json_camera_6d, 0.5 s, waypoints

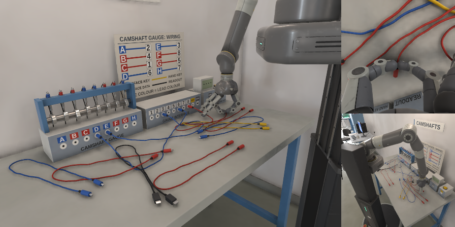R 284 -4 1183, 4 95 32, -99 9 -13, 0, tips 0 -14 159, 30 125 157, 0 7 161, -30 125 157. Base. Camera 1255, -4 -94 -33
{"arm": {"position": [0.284, -0.004, 1.183], "rotation": [0.152, 0.314, -0.937, -0.987, 0.088, -0.131], "gripper": 0.000, "thumb": [0.000, -0.014, 0.159], "index": [0.030, 0.125, 0.157], "middle": [0.000, 0.007, 0.161], "ring": [-0.030, 0.125, 0.157]}, "base": [0.000, 0.000, 0.000]}

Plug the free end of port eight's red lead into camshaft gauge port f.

{"arm": {"position": [0.283, -0.031, 1.174], "rotation": [0.152, 0.313, -0.937, -0.987, 0.089, -0.130], "gripper": 0.001, "thumb": [0.000, -0.008, 0.155], "index": [0.030, 0.113, 0.166], "middle": [0.000, -0.002, 0.155], "ring": [-0.030, 0.113, 0.166]}, "base": [0.000, 0.000, 0.000]}
